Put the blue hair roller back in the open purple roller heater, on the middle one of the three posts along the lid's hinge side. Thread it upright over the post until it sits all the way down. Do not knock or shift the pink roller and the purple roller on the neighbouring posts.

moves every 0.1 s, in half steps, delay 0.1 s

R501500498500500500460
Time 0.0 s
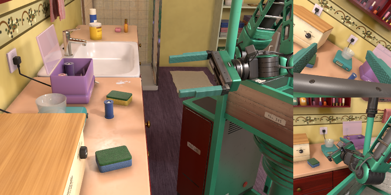C526 R523576440401507486484459590128e623496482

R507504492500500496460
R518514483499500487460
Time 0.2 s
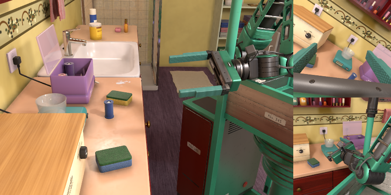C526 R523576440401507486484459590128e623496482

R527524476499500476460
R533530472498500469477
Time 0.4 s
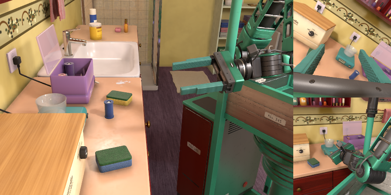C526 R525578438402513485481460590088e623495484

R540534471497498464500e463460571
R544534470496498462500e450460575
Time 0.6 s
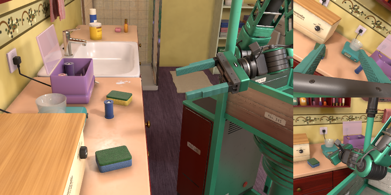C526 R529581435404525485477464590088e622492489

R545530473497498460500e451462577
R549524475497498460500e461466579
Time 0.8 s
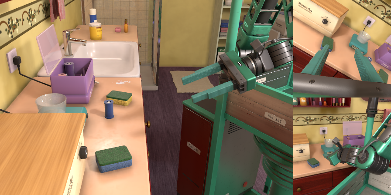C526 R534585433409538484471469591066e617489494

R551518480496496462500
R557514482496496462500
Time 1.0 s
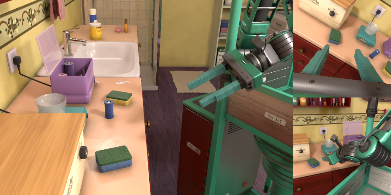C526 R539587431415551483467475591066e614486500

R562508486496496462500
R567502490497494460500
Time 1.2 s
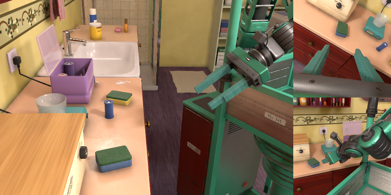C526 R545589429423561481462481591066e613484506

R572494499496494462500
R578486506494494461500
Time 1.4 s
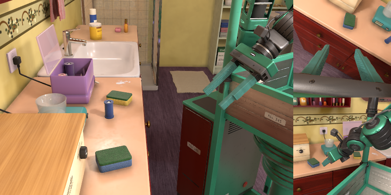C526 R552589429433571479458487590066e612481514

R586478517494494461500
R592468529496494462500
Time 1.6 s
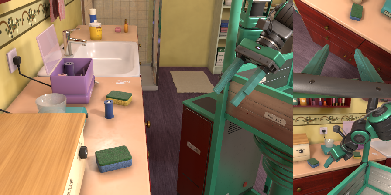C526 R560587430444579476455496589066e612479522

R593462542496494466500
R590458554496494468500
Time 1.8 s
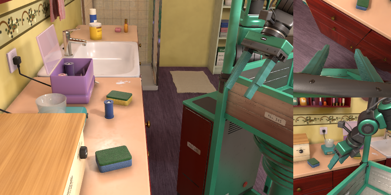C526 R570584434455585473453503588066e613478533

R581458565498494473500e512506645
R569458575500496478500e509514644
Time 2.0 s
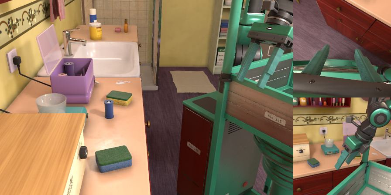C526 R580579440465589471452510587066e615477546

R560458587500498483500e510522646
R545460592501500487500e511532645
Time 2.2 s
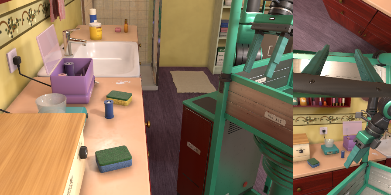C526 R587574449472591470451513586066e616478558

R527462597503502493500e510538640
R508466603503504497500e514546635
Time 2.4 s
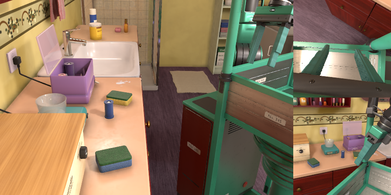C526 R591570459475592470452515586066e617481571

R488472605506506502500e525550625
R468474606508510507500e536552609
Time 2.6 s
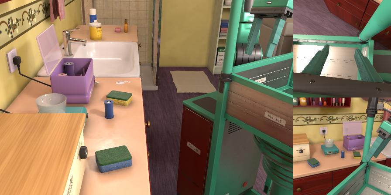C526 R591567470475592471453515587066e618484583

R451480601510512513500e549548587
R435484597511514515500e562542566
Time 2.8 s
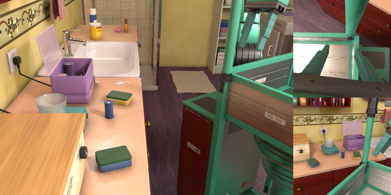C526 R587564481471592474455511589066e621489593

R423492588514518519500e569532539
R413498581516520519500e568520513
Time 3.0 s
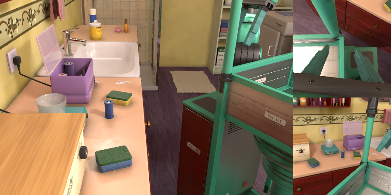C526 R580563491465591479459506591066e627492598

R402508566515520521500e554506489
R393516552513520520500e535492471
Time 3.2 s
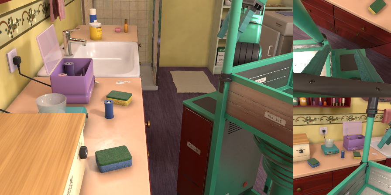C526 R570563499458589486465498594066e633494599

R390524533511518520500e513482458
R384530524511518520500e496474447
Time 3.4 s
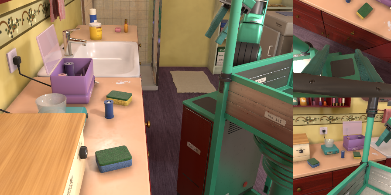C526 R559565504451587492472493596066e637492595

R388534515510514519500e483470441
R390536505508512518500e472470437
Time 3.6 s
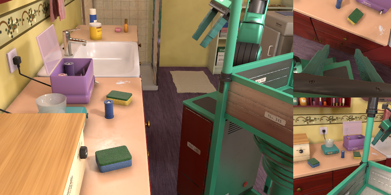C526 R547569506446584498478488597066e636489587

R394542496504508517500e463470431
R395546488502506516500e457472424
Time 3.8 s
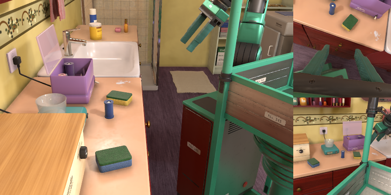C526 R536573506441581502482484597066e633485579

R399548478500504517500e451474418
R399552472498502516500
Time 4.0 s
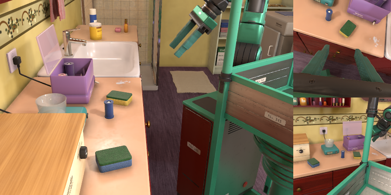C526 R525578504437578503484483597066e628482571

R407552469495500513500
R405556462494500510500
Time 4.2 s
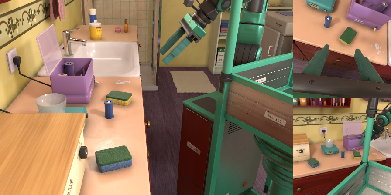C526 R515583501434575503486484598066e622479560

R408558456491498511500
R411560453489494511500
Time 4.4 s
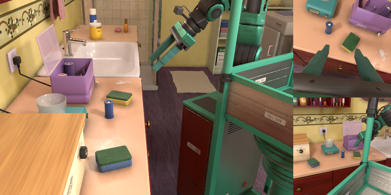C526 R505589497432573501486486598066e616478550

R417558454488494508500
R416560451486492507500
